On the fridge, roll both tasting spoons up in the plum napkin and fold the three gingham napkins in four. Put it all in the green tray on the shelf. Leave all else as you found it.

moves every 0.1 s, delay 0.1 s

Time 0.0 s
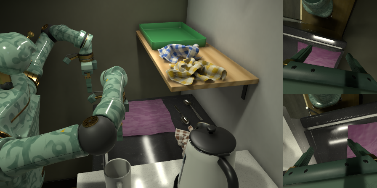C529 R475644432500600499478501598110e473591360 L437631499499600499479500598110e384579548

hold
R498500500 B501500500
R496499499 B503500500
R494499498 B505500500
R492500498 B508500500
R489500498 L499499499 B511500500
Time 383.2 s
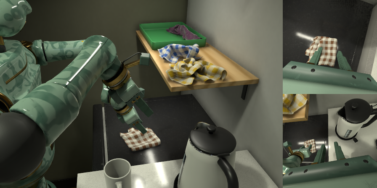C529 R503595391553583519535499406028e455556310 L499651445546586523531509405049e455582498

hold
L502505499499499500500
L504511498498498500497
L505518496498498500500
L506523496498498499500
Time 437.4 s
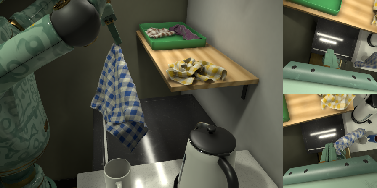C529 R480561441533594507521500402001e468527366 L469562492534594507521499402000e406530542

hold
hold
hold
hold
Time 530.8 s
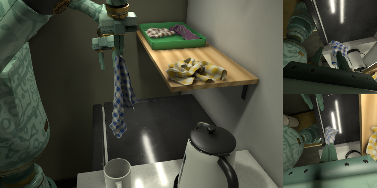C529 R480570439497599514598500521002e457511363 L465599476508589454596481479045e406536545

hold
hold
hold
hold
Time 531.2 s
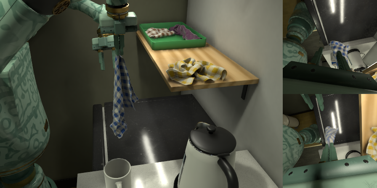C529 R480570439497599514598500521002e457511363 L465599476508589454596481479045e406536545

hold
hold
hold
hold
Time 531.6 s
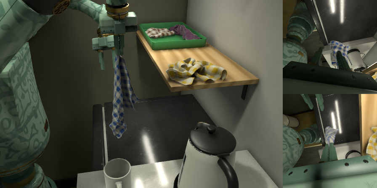C529 R480570439497599514598500521002e457511363 L465599476508589454596481479045e406536545

hold
hold
R499499500500499500500
R499499499500497500500 L500500499500499501500
R500499499499493500500 L500501499499498502500e501506502
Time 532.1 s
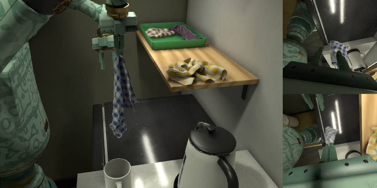C529 R480570439497599514597500523002e457511363 L465599476507589454596481479045e406536545

R501500499499490500500 L501502499497496502500e501510503
R501500499499487500500 L502502499496495502500
R500499499499486499500 L502502498496495503500
R500498499499485499500 L501503497496495503500
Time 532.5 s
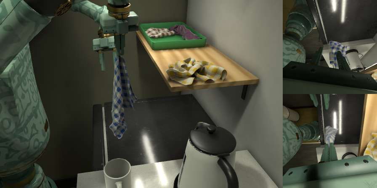C529 R481570438495599511592500539002e458512364 L466600475507587451598484486045e406539546

R500499499499485499500 L501504497497495503500
R501499499499486499500 L501504497496495502500
R501499499499486499500 L502503497496495502500
R501499499499486499500 L502503498496495502500
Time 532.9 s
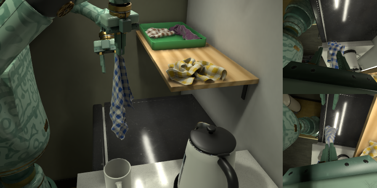C529 R481569438494599509582500558002e459512365 L466602474508584447599487494045e407541547

R500499498499486499500 L502503497496495502500
R500499498499486499500 L502504497496496502500
R500498499499487499500 L502504497496496502500
R501498499499487499500 L502504497496496502500
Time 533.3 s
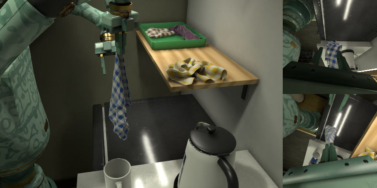C529 R481569437493600506568500573002e459513366 L468604473508581442600490501045e407543547

R501499499499486499500 L502504497496496502500
R500499499499486500500 L502504497496496502500
R500499499500487499500 L502504496496496502500
R500499499500487499500 L502505496496496501500
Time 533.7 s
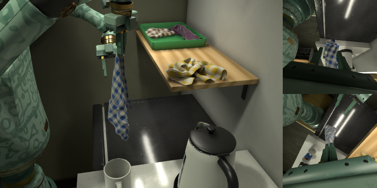C529 R482569437493600504553500585002e459513367 L469606472509578438600494508045e407545547

R500499498500486499500 L502505496496496501500
R501499498499486499500 L502505496496496501503
R501499499499486499500e497497503 L502505496495496501500
R501499499500486499500 L502505496495496501500
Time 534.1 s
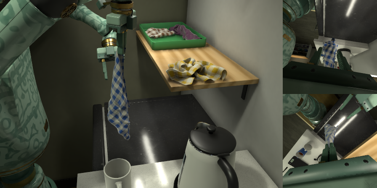C529 R482568437494600502534500594002e459513368 L470608470512574434599496514048e408548548

R500498499500485498500 L502506496495496501500
R500499499500486498500 L503506496496496501500
R500499499500487499500 L503505496496497501500
R500499499500489499500 L502504496496497500500
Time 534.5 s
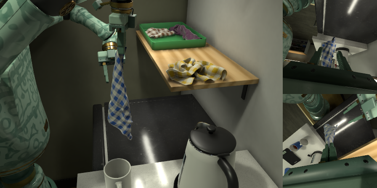C529 R483568436495600501514500599002e458513368 L471610468514570430598499519048e408551548

R500499499500492499500 L501503497497498500500
R500499499499494499500 L500502498
L500501499
R500499500500499500500
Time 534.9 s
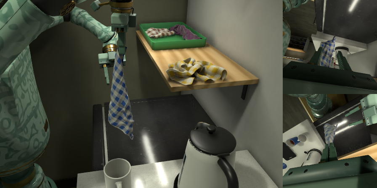C529 R483568436496600500505500600002e458512368 L471612467515568429598500521048e408553549

hold
hold
hold
hold
hold
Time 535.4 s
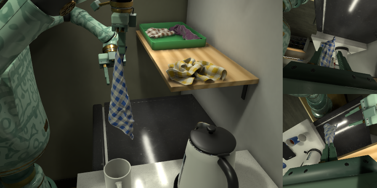C529 R483568436496600500505500600002e458512368 L471612467515568429598500521048e408553549

hold
hold
hold
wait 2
L501502495498500500497
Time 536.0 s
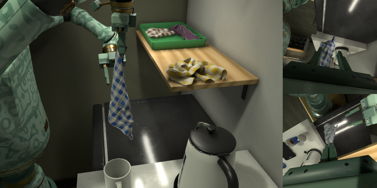C529 R483568436496600500505500600002e458512368 L471612467515568429598500521048e408553549

L502504491497500500500
L504507486496499499493
L505509483496500498487
L505510481496500499500
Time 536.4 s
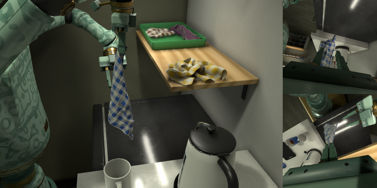C529 R483568436496600500505500600002e458512368 L473614462516565425598500521032e412556547

L505509481496500499500
L505509481496500499500
L505510482497500499500e512507493
L504509483498500499500e514505491
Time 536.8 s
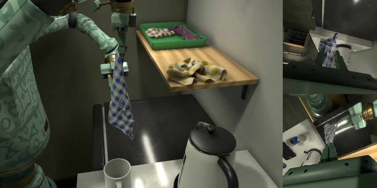C529 R483568436496600500505500600002e458512368 L475619455517560422598500521032e417560544

L503508485498500499500e511504493
L502506489e507506495
R499499500 L502503493e505503496
L500501496
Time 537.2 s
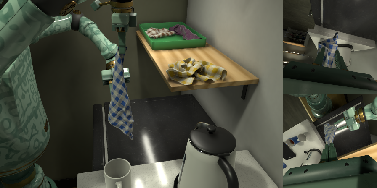C529 R483568436496600500505500600002e458512368 L476621450517559421598499521032e421562541

hold
hold
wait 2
L499500500500500500483
L499500500500500500468
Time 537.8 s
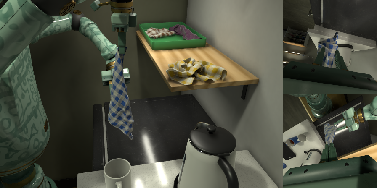C529 R483568436496600500505500600002e458512368 L476621449517559421598500521032e421562541

hold
L498499500
hold
L499500499
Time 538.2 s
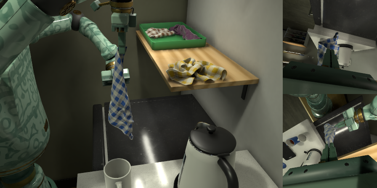C529 R483568436496600500505500600002e458512368 L476621449517559421598500521002e421562541

hold
hold
hold
hold
R499500500500503500500 L499496503502500501500
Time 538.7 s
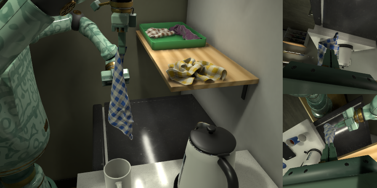C529 R483568436496600500505500600002e458512368 L476622449517559421598500521002e421562541

R498500499500508499500 L498493508505501502500
R497501499500512499500 L497489513509502504500e499484500
R496501499500514499500 L495487515512502505500
R496502499500516499500 L495486517513502505500
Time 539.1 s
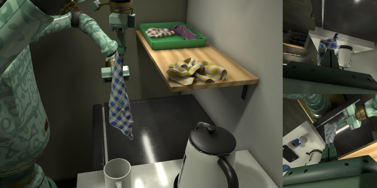C529 R482568436497600500518500598002e458513367 L475619453513566426598502519002e420555541

R497502499500516500500 L495486518513502505500
R496503499499516500500 L494486520513502506500
R496504500497516501500 L493485522513502506500e496481498
R496505500496516501500 L492485523514503507500e498484497
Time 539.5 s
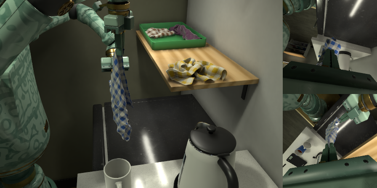C529 R481570436498600500540501592002e458512368 L473613461506579440598505517002e419545540

R496506500496515502500 L492485524514502507500
R496507500496515502500 L492487522514502507500
R496508499496516502500 L492489521513502507500e500487495
R495508500496516502500 L492490520513501507500e501490495
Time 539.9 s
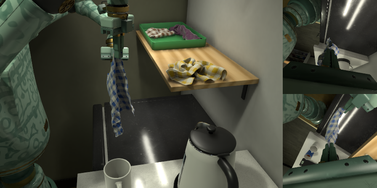C529 R479572436495600494560508580002e458512371 L470607471497590456598511516002e418539539

R495510500496515502500 L492491519513501507500
R495511500496515502500 L491492518512501507500
R494513500496515502500 L491492517512501507500e503494495
R494515500496516503500 L491493517512501507500e504494494
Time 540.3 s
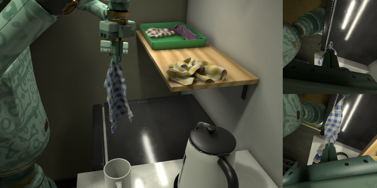C529 R477577436490599490576514564002e459514373 L467604479488595473597517517002e418535537

R494517500496516504500 L491495516512501507500
R494519500496515504500e504507506 L491496515511501507500e505492492
R493521500496515504500 L491498512511501507500e507498493
R492524500496515504500 L490499511511500508500
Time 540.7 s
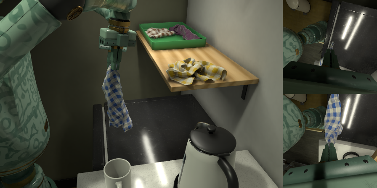C529 R475584436483598487587521545002e461517376 L463602485478597489595524519002e420532534

R492528500496514504500 L490500511511500508500
R492528500496512505500 L492499509510500507500
R492527500496511505500 L492500506509499506500e506496492
R494521500497509503500 L494500504507499504500e505501496
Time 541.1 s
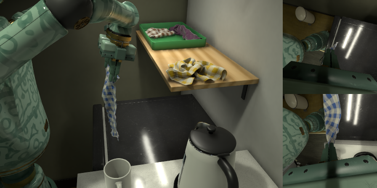C529 R472596436474595486592529525002e464524378 L460601490468595504593530523002e423529530

R496515500498506502500 L495500503504500503500e504503498
R497507500 L497499501502500502500e502502499
R498502499
R499499499500500500500
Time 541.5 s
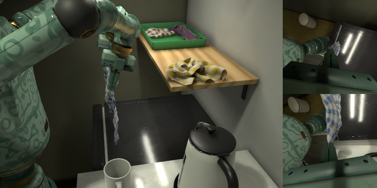C529 R470601436470594485593532518002e466526378 L458602491465593509591532525002e424530529

hold
hold
hold
hold
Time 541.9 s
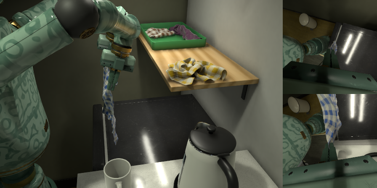C529 R470601436470594485593533517002e466526378 L458601491465593509591532525002e424530529

hold
hold
hold
hold
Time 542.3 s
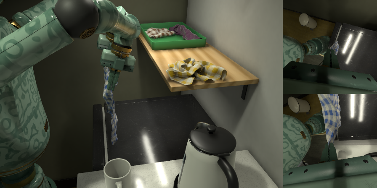C529 R470601436470594485593532518002e466526378 L458602491465593509591532526002e424530529

hold
hold
hold
hold
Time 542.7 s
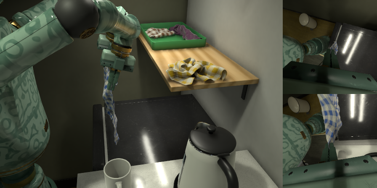C529 R470601436470594485593532518002e466526378 L458601491465593509591532526002e424530529

hold
hold
hold
hold
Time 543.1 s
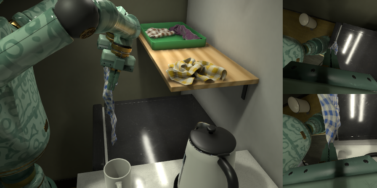C529 R470601436470594485593532518002e466526378 L458601491465593509591532526002e424530529

hold
hold
hold
hold
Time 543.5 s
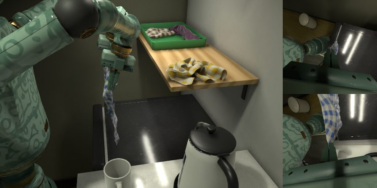C529 R470601436470594485593532518002e466526378 L458601491465593509591532526002e424530529

hold
hold
hold
hold
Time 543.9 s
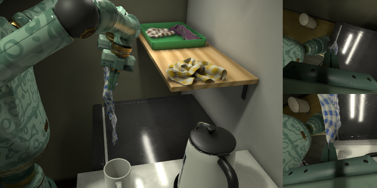C529 R470601436470594485593532518002e466526378 L458601491465593509591532526002e424530529

hold
R511505500501500497500 L509504504501501497500
R522510501501500493500 L520510509502501493500
R531516502502499489500 L528515511502502489500
R534520503503499486500 L532518511503502486500
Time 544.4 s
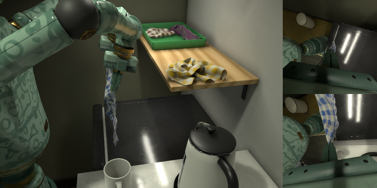C529 R476604436476596486595526518002e466528379 L464604493471595511593526525002e425533530

R530521504504499484500 L529519509504503484500
R524520504505499484500 L524520506504503484500
R520519504505499484500 L520520504503503484500
R519519505505499484500 L519520504503503484500
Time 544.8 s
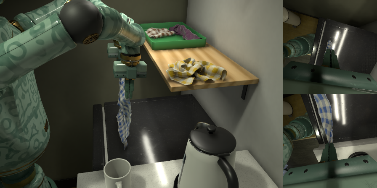C529 R488613438497600491598504521002e467530379 L475613496492598516597505522002e426540532

R518520505505499484500e499499502 L519520504503503483500
R517521504506499485500 L518520504504503483500
R518521504506499485500 L518522504504503484500
R519523504505499484500e504511503 L519523503503503484500
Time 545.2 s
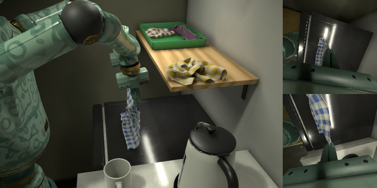C529 R496622439519598499596481521002e468531380 L483621498515597521597481518002e426546534

R520524505505499484500e507518502 L520524503503503484500
R520525504505500485500e510525499 L520525504503503484500
R521526503505500485500e511530497 L520526504504503484500
R521527504506500484500e511534498 L521527504504503484500
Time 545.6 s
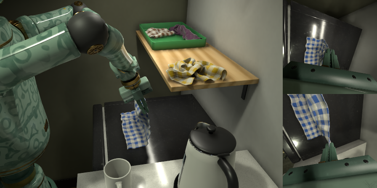C529 R504632441540592505589460520002e471541380 L491632500536590524591460513002e427555535

R520526504505500486500e509534499 L521526504503503485500e502514500
R519523504504500488500 L519523504502503487500e503522498
R516519502503500490500 L515519503502502490500
R511513502503500492500 L510514502502501493500
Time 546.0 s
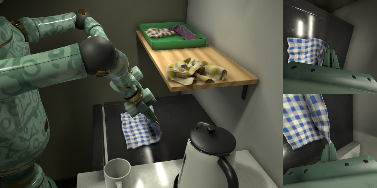C529 R512643443556582512580443518002e474553381 L500643502553581526582443507002e429564534

R506506501 L505506501
hold
L500499500
hold
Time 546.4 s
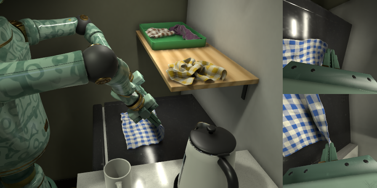C529 R515645444560579513577439517002e474555381 L502645502557578526579439506002e429566534

hold
hold
hold
hold
hold
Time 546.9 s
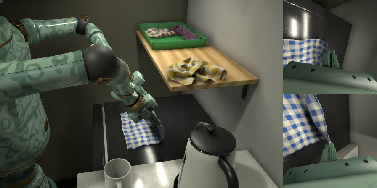C529 R515645444560579513577439517002e474555381 L502645502557578526579440506002e429566534

hold
R499508500 L499508500
R496516499 L497516500
R489520498 L491520500
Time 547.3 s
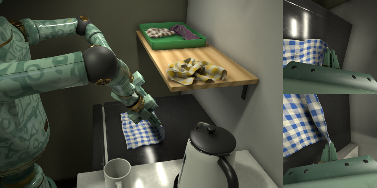C529 R514649444560579513577439517002e474557382 L501649502557578527579440506002e429568533

R482518497 L485518499
R474517496 L477517497
R470515495 L472515495
R469515494 L470515495
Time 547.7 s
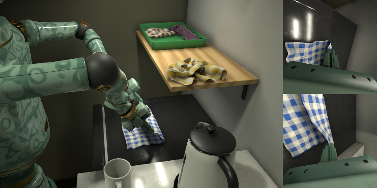C529 R505656442560579513577439517002e474561383 L493656501557578527579439506002e427573535

R471516495 L472516495
R473519495 L474520496e494512503
R475520495 L476522495e496514500
R477519495 L478520495e496514500
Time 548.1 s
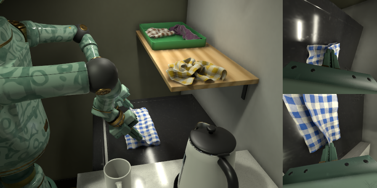C529 R493664440560579513577439517002e473566386 L482664500557578526579439506002e424578537

R481516496 L481516495e496513500
R484512496 L485513497e497510500
R489508497 L490509498
R495504499 L495504498
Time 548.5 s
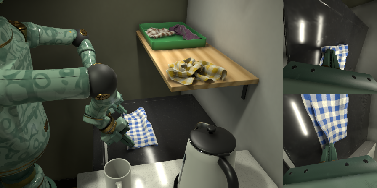C529 R487669439560579513577439517002e472570388 L476669498557578527579439506002e423583537

L498501499
hold
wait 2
R501497500500500500514 L501497500500500500514
R502496500 L502496500
